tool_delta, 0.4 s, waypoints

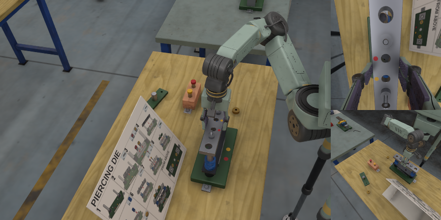R 95 866 731, -1 100 -1, -95 -1 31, 52. Base. Camera 1048, -6 73 68, 100 8 0

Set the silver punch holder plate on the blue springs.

R503494515501500500490 B500500500
